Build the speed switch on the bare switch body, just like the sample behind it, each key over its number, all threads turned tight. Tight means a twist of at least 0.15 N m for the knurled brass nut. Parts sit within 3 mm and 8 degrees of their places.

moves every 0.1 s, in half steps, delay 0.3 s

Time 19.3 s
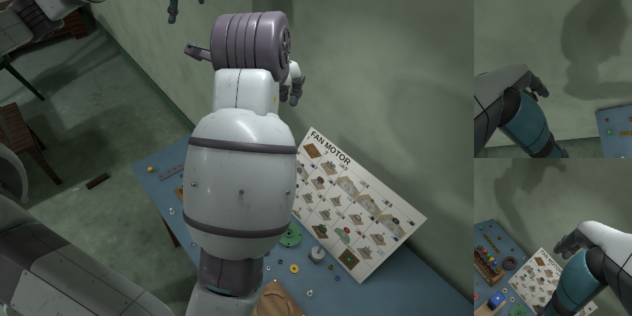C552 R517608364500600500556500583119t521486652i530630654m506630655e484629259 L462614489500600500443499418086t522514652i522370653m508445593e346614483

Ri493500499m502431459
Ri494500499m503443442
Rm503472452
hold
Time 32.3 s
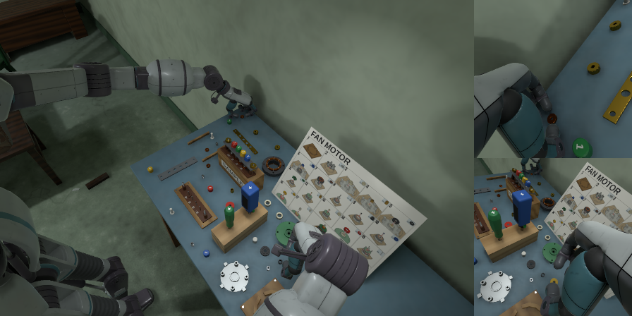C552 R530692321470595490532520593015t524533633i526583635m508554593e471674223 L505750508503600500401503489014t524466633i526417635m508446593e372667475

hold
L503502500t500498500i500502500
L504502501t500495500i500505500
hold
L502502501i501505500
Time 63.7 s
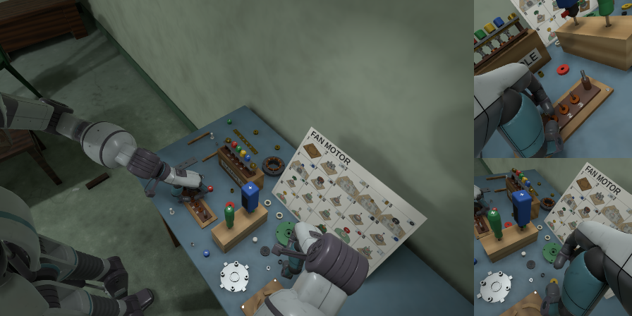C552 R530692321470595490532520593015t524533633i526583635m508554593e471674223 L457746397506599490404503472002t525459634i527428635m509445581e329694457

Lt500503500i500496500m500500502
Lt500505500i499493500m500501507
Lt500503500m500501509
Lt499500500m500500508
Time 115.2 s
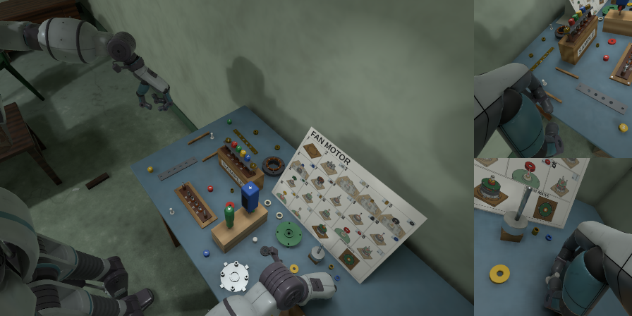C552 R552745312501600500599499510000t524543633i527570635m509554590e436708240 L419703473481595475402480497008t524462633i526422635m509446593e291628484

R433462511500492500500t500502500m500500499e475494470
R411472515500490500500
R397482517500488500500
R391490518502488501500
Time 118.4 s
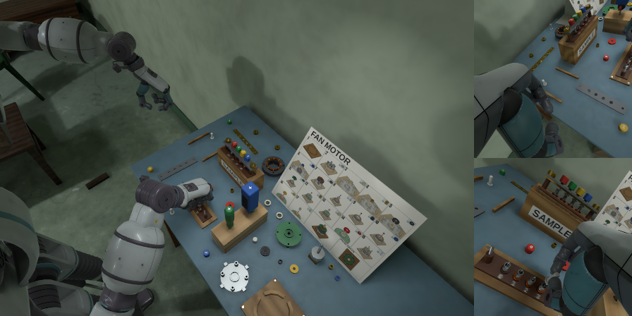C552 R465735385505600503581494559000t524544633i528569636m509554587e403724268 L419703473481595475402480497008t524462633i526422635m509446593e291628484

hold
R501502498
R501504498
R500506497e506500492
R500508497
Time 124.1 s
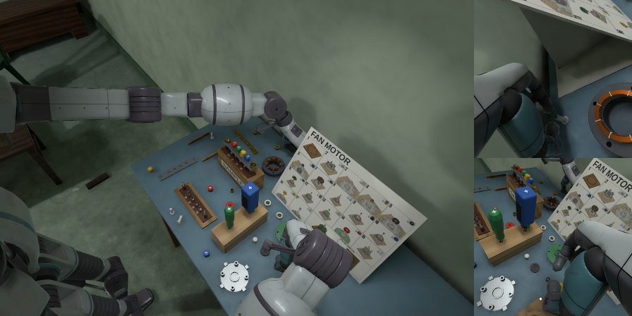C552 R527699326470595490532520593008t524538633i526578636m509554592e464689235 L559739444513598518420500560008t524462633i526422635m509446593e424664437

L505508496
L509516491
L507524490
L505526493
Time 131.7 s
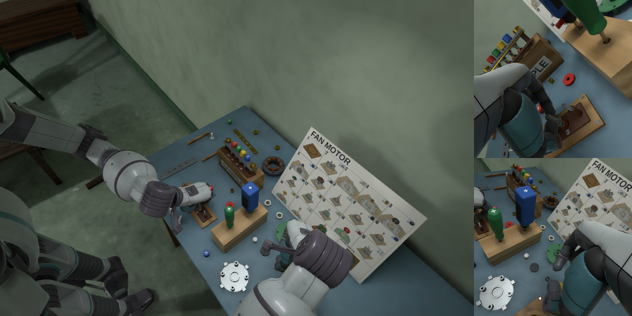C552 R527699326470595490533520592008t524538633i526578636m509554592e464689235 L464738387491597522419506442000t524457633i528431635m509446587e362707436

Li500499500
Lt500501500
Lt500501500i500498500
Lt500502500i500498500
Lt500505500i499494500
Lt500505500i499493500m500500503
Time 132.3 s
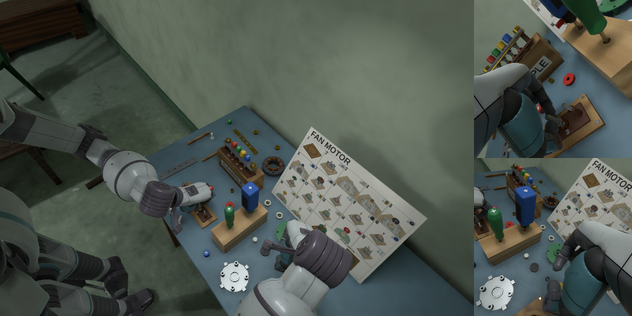C552 R527699326470595490533520592008t524538633i526578636m509554592e464689235 L464738387491597522419506442000t524458633i528430635m509446587e362707436

Lt501503500i499494500m500500504
Lt501500500m500500504
Lt500499500m500500503
hold
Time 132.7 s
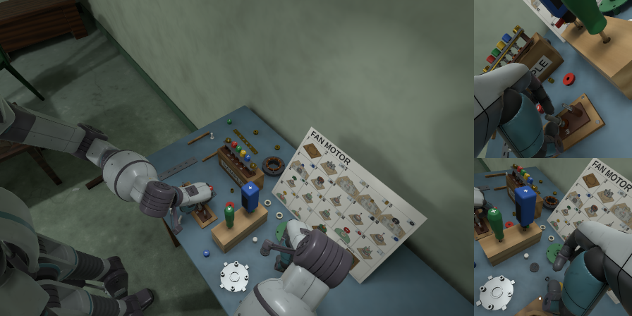C552 R527699326470595490533520592008t524538633i526578636m509554592e464689235 L464738387491597522419506442007t524462633i527424635m509446589e362707436

L497496500
L496490499
L491480499498500499500
L486472500497498498500
L471468499494496498500
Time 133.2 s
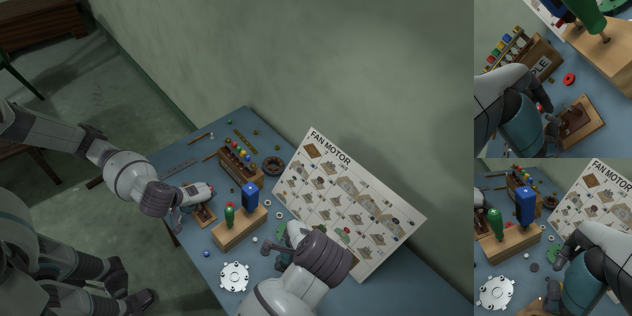C552 R527699326470595490533520592008t524538633i526578636m509554592e464689235 L463738387491597522419506442008t524462633i527422636m509446592e362707436

L451472497491496496500
L429486493485494494500e431502514
L411504493481492492500e401502518
L409522494481492492500e390498517
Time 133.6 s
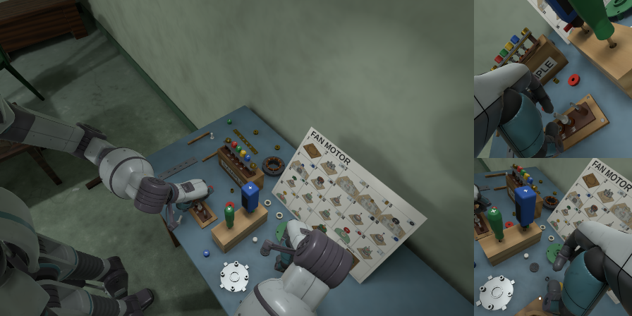C552 R527699326470595490533520592008t524538633i526578636m509554592e464689235 L460733387492598520420506441008t524462633i527422636m509446592e360707437

L417536495483494493500e392496514
L439538496486494495500e414492510
L461534496491496496500
L481520499
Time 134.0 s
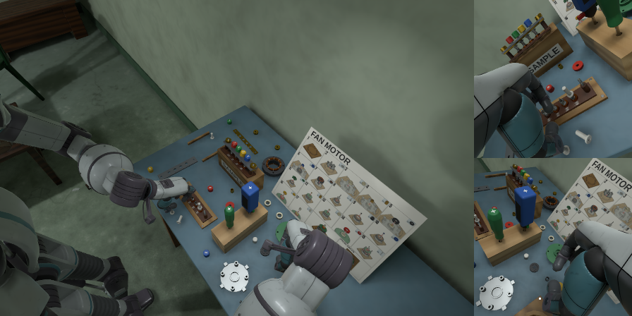C552 R527699326470595490533520592008t524538633i526578636m509554592e464689235 L442734385498600506423502436008t524462633i527422636m509446592e337707441

L491512499
L498502499499500502500
hold
hold
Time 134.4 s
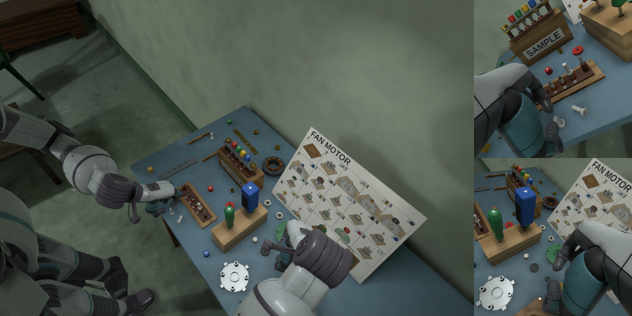C552 R527699326470595490533520592008t524538633i526578636m509554592e464689235 L435739384500600501425501434008t524462633i527422636m509446592e328706442

L508506506
L512514511
L513524512
L509526509
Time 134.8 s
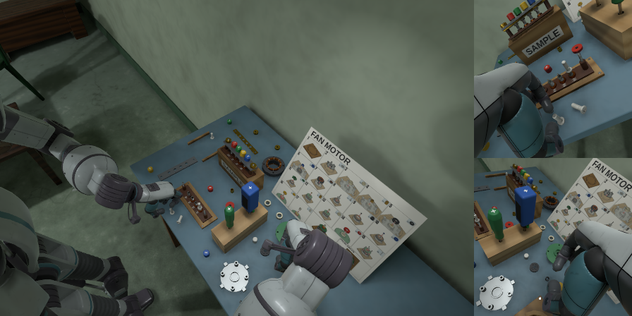C552 R527699326470595490533520592008t524538633i526578636m509554592e464689235 L435740384500600500425500434008t524462633i527422636m509446592e328706442

L505524503
L502518501
hold
hold
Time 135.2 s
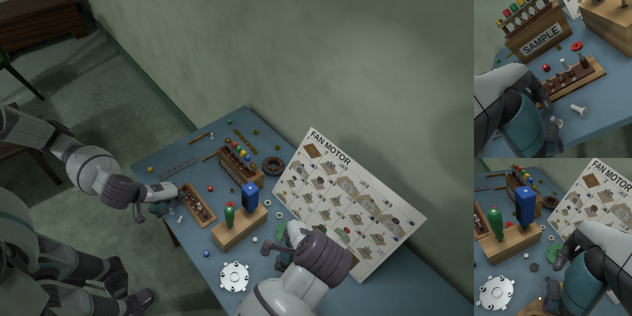C552 R527699326470595490533520592008t524538633i526578636m509554592e464689235 L437744386499600500425500434008t524462633i527422636m509446592e328706442

hold
hold
Lt500498500i500502500
Lt500495500i500505500
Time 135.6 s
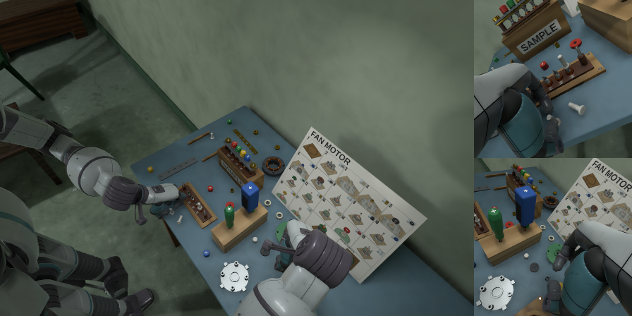C552 R527699326470595490533520592008t524538633i526578636m509554592e464689235 L438746386500600500425500434008t524462633i527422636m509446592e328706441

Li500505500
Lt500496500i500505500
Lt500497500i501505500
Li501505500
Lt500501500i500502500
Lt500500499i500501499m500500499
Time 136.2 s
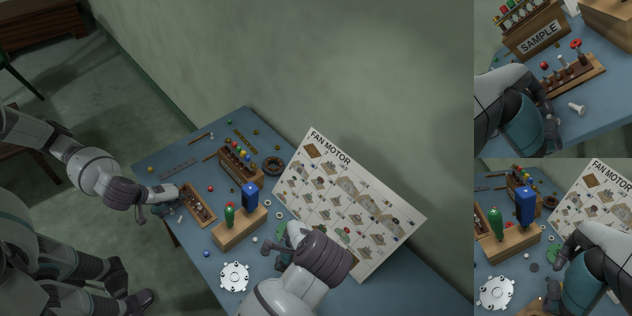C552 R527699326470595490533520592008t524538633i526578636m509554592e464689235 L438746386500600500425500434000t524457633i527427636m509446592e327706441

Lm500500497
L500494500t501497499i501502499
L501486498i500502499m500500497
L504472501m500500497e514498508
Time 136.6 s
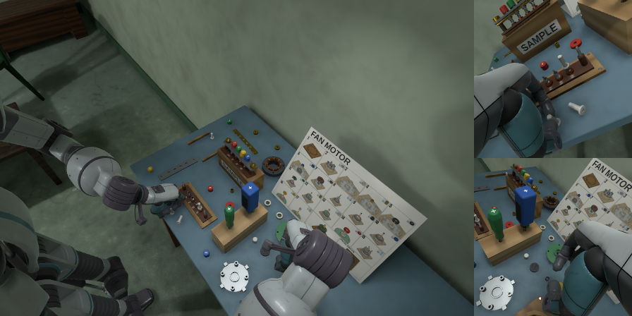C552 R527699326470595490533520592008t524538633i526578636m509554592e464689235 L438746386500600500425500434000t524457633i527430636m509446592e327706441

L509460501e520498510
L521450505501502498500e530498509
L536446508502504497500t500499500e541498507
L557452514502506497500e555496510
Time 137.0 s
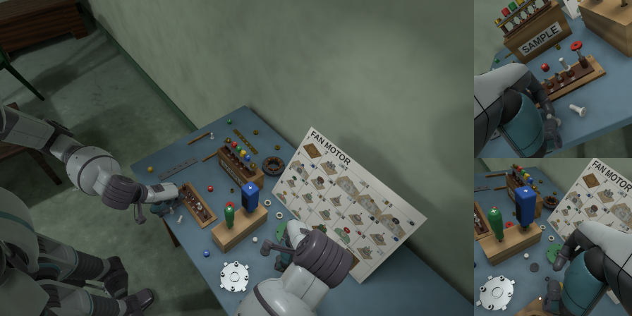C552 R527699326470595490533520592008t524538633i526578636m509554592e464689235 L438743386500600500425500434000t524456633i527430635m509446588e329706442

L573462518503508495500e560494509
L576484517503508495500e554494507
L566504518502508497500
L548514512502506497500
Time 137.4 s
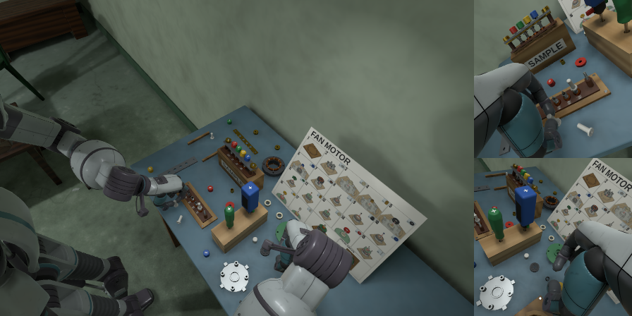C552 R527699326470595490533520592008t524538633i526578636m509554592e464689235 L445733388502600501423502436000t524456633i527430635m509446587e336705444

L530516509
L512514501
hold
L500500500
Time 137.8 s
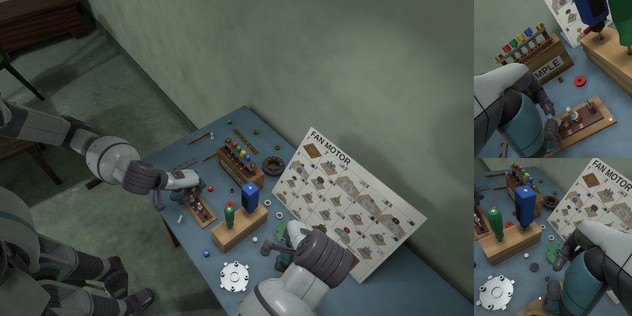C552 R527700326470595490532520592008t524538633i526578636m509554592e464689235 L458732391504600503420505441000t524456633i527430635m509446587e346704445

hold
hold
L499502502499502502500
L499504504498502503500
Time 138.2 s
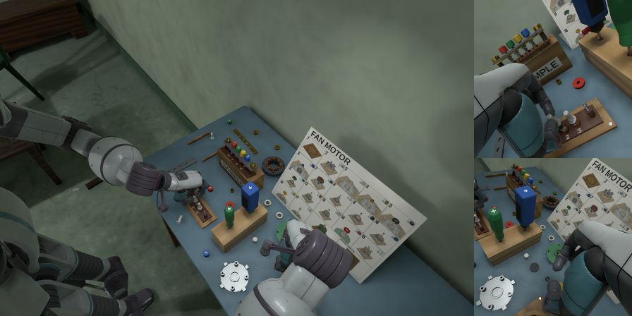C552 R527699326470595490533520592008t524538633i526578636m509554592e464689235 L460734391505600503420506441000t524456633i527430635m509446587e346704444

L501506506497500505500
L500508503
L500508500
L498510499
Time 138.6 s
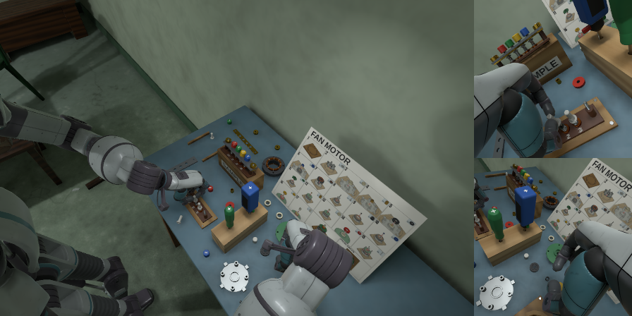C552 R527699326470595490533520592008t524538633i526578636m509554592e464689235 L460734392504600502419504441000t524456633i527430635m509446587e346704445

L500510500
L500510500
L500508500
L500508500
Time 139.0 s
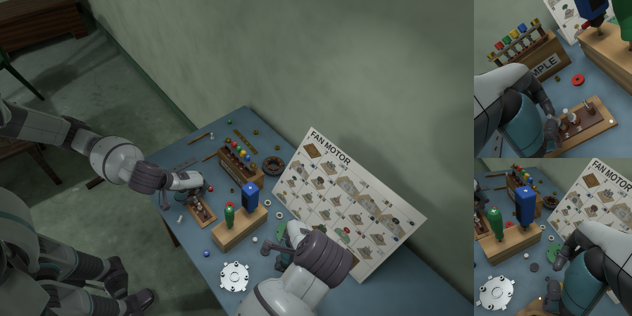C552 R527699326470595490533520592008t524538633i526578636m509554592e464689235 L460736392502600502419503441000t524456633i527430635m509446587e345704445

L500508500
hold
hold
hold
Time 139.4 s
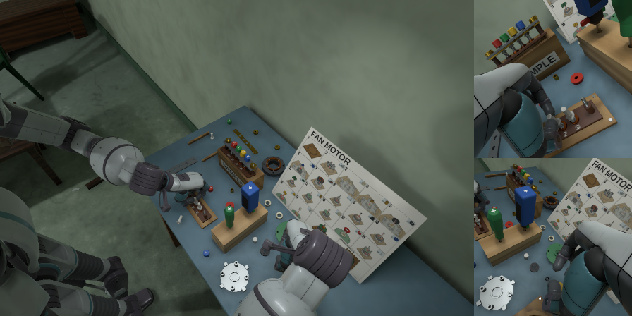C552 R527699326470595490533520592008t524538633i526578636m509554592e464689235 L460738392502600502419503441000t524456633i527430635m509446587e345705444

Li500501500
Lt501500500i500501500
Lt500501500i500499500
hold
Lt500502500i500498500
Lt500502500i500498500
Lt500505500i499494500
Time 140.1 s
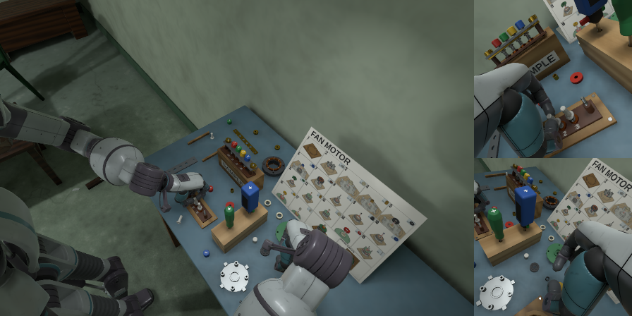C552 R527699326470595490533520592008t524538633i526578636m509554592e464689235 L460738392502600502419503441000t524457633i527430635m509446587e345705444

Li499493500m500500503
Lt500502500i499495500m500500504
Lm500500504
L500496500m500500503
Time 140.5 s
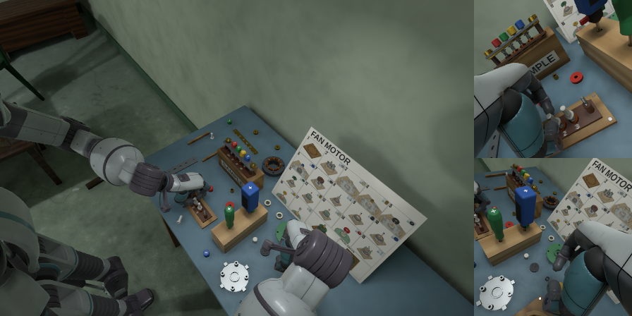C552 R527699326470595490533520592008t524538633i526578636m509554592e464689235 L460738392502600502419503441004t524460633i527426635m509446587e345705444

L498490499500502500500
L498480496500506500500e504490515
L495472494500512500500
L490468490500520500500
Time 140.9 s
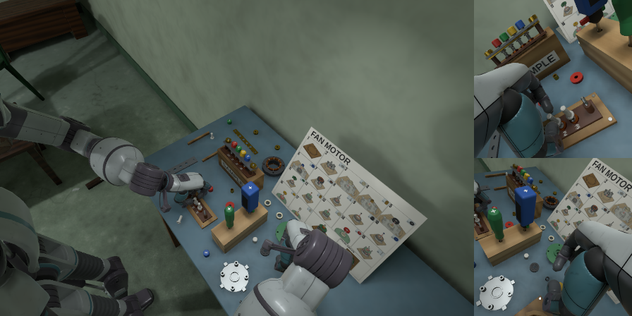C552 R527699326470595490533520592008t524538633i526578636m509554592e464689235 L460738392502600502419503441007t524462633i526422635m509446592e345705444

L480474486499528502500
L477480484499534502500
L478488482499538502500
L478498482499538502500
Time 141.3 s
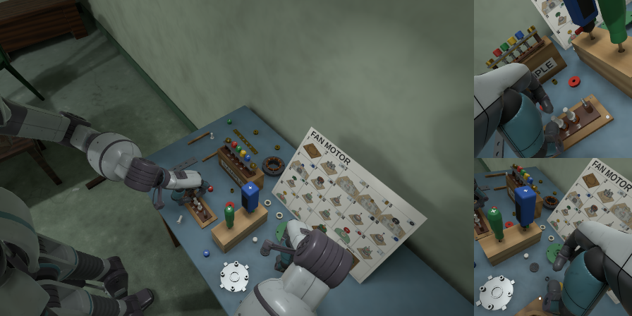C552 R527699326470595490533520592008t524538633i526578636m509554592e464689235 L457732390503600502412503452007t524462633i526422635m509446592e344701449

L478504482499538502500e479466539
L477510481499538502500e482466539
L478512482499538502500
L477520481498538503500
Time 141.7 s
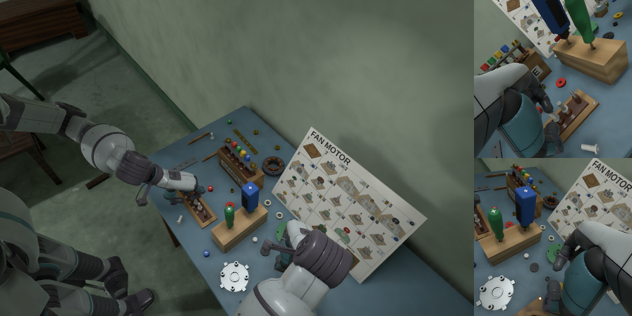C552 R527699326470595490533520592008t524538633i526578636m509554592e464689235 L453731386502600501403502477007t524462633i526422635m509446592e340695456

L478524482496538502500
L477534484496538502500
L477542484499536502500
L480542486499530502500
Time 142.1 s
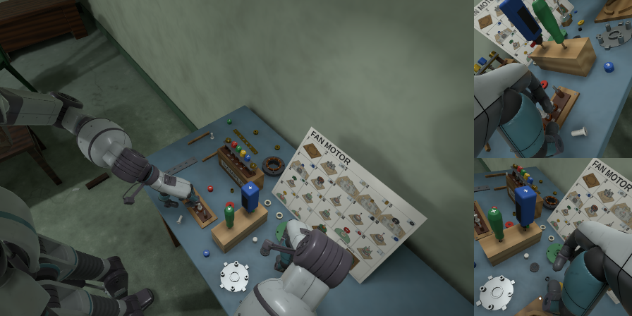C552 R527699326470595490533520592008t524538633i526578636m509554592e465689235 L449733383501600501400501500007t524462633i526422635m509446592e338691461

L487538488497522500500
L492526494497514500500
L497512498
hold
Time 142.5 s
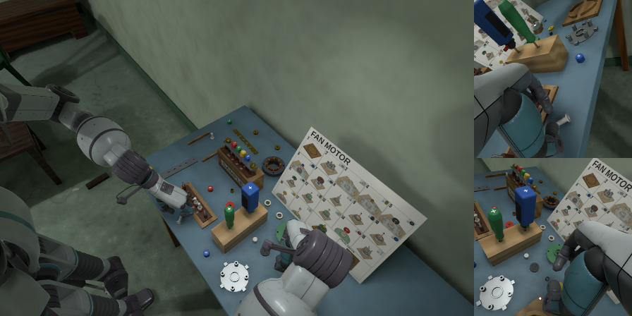C552 R527699326470595490533520592008t524538633i526578636m509554592e465689235 L445741380500600501403500523007t524462633i526422635m509446592e335686465

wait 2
L503502500
L507504500
L508506499
L508506499
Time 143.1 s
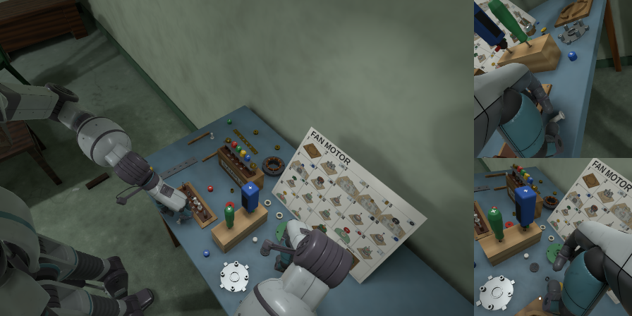C552 R527699326470595490533520592008t524538633i526578636m509554592e465689235 L444743379500600500404500527007t524462633i526422635m509446592e334686466

L508506499
L508504499
L506506499
L501510498
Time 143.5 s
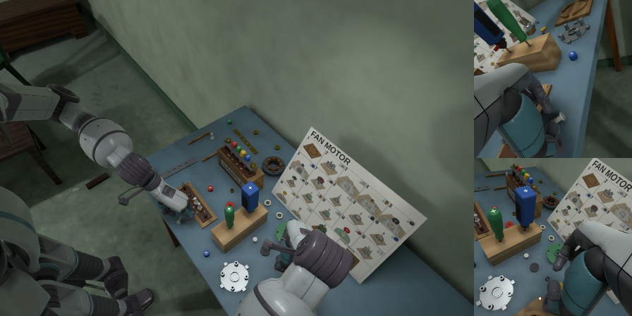C552 R527699326470595490533520592008t524538633i526578636m509554592e465689235 L445745379500600500404500527007t524462633i526422635m509446592e335686465

L500512500
L500512500
L500510500e504498501
L498512499
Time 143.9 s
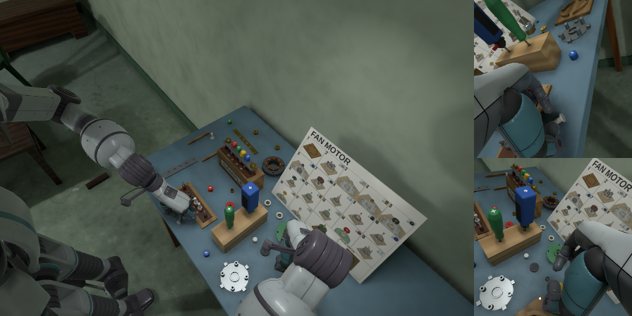C552 R527699326470595490533520592008t524538633i526578636m509554592e465689235 L447746379500600500404500527007t524462633i526422635m509446592e336687465

L500510500
L500512500
L502510501
L500500500
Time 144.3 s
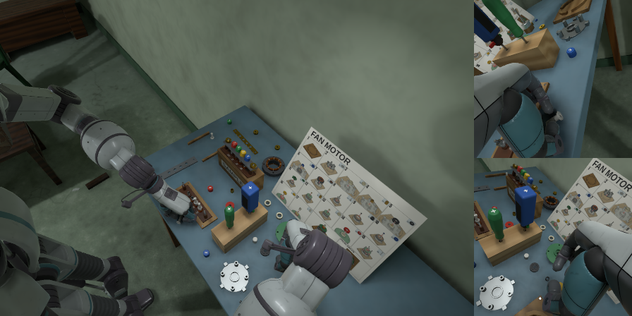C552 R527699326470595490533520592008t524538633i526578636m509554592e465689235 L447748379500600500404500527007t524462633i526422635m509446592e336687465

Li500499501
hold
hold
hold
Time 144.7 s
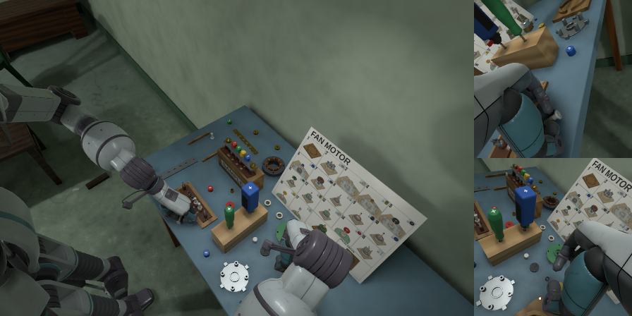C552 R527699326470595490533520592008t524538633i526578636m509554592e465689235 L447749379500600500404500527007t524462633i526422635m509446592e336687464

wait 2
Lt500496500i500503500
Lt500495500i500505500
hold
Lt500497500i501505500
Lt500497500i501505500
Li501505500
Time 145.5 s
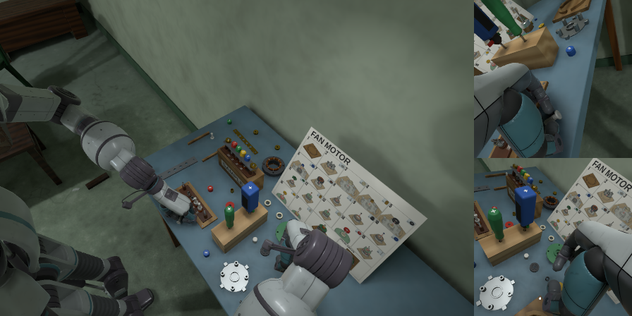C552 R527699326470595490533520592008t524538633i526578636m509554592e465689235 L447749379500600500404500527002t524458633i527425635m509446592e336687464

Lt500497500i500505500
Lt500500499i500500499
Li500500499m500500498
Lm500500497
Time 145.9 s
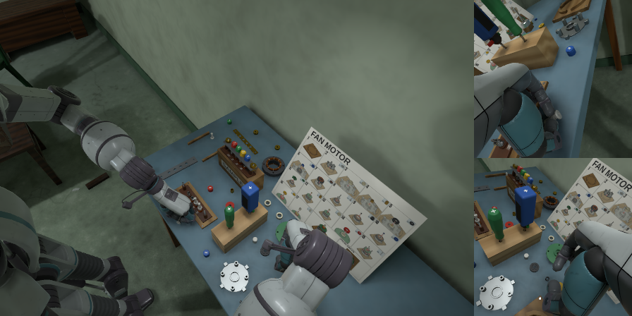C552 R527699326470595490533520592008t524538633i526578636m509554592e465689235 L447749379500600500404500527000t524456633i528430635m509446592e336687464

Lt500498499i500502500m500500496
Lm500500497
Lm500500497
hold
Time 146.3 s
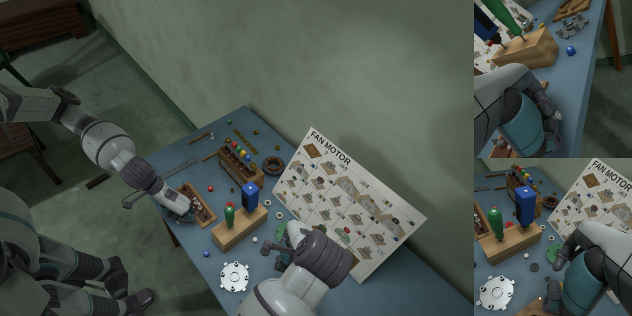C552 R527699326470595490533520592008t524538633i526578636m509554592e465689235 L447749379500600500404500527000t524456633i527430635m509446591e336687464

hold
hold
L500496500
L500488503
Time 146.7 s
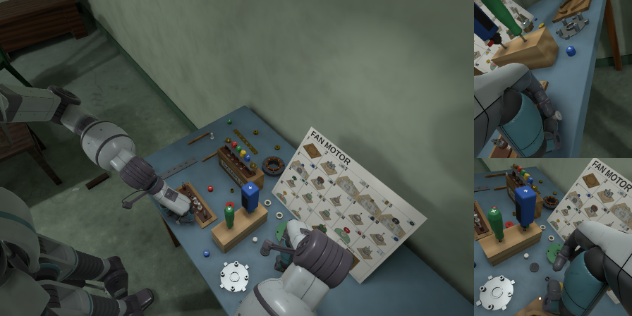C552 R527699326470595490533520592008t524538633i526578636m509554592e465689235 L447749379500600500404500527000t524455633i527431635m509446587e336687464

L500478503
L502468504
L503456510499498502500
L505442521499494502500
L510436537502490501500
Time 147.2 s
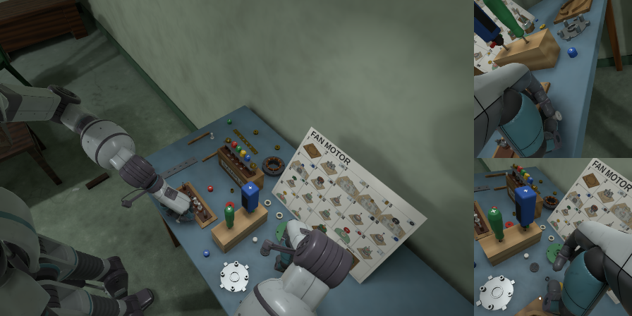C552 R527699326470595490533520592008t524538633i526578636m509554592e465689235 L447747379500600500404500527000t524455633i527431636m509446587e336687465

L514440552502488501500
L518454564500486500500e496462529
L521466574500484500500
L522482580500484500500
